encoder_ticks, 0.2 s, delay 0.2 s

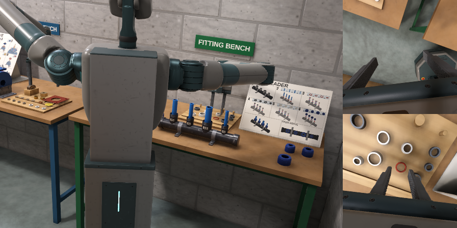R joints 84 62 -93 88 -92 82 -139, 615 -488 57, 0 1 -100, -27 -96 0, 47. L joints -41 131 21 102 118 -60 26, 569 447 179, 0 0 -100, 0 -100 0, 128. Torso joints 679. Base. Camera -1213 -61 717, 93 -9 -35, -6 -99 8
3001,2756,994,3044,997,2976,468,47,1584,3542,2285,3204,3391,1367,2345,128,679,0,0,2048

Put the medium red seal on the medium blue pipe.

2995,2753,992,3035,990,2967,456,47,1584,3542,2285,3204,3391,1367,2345,128,679,0,0,2048
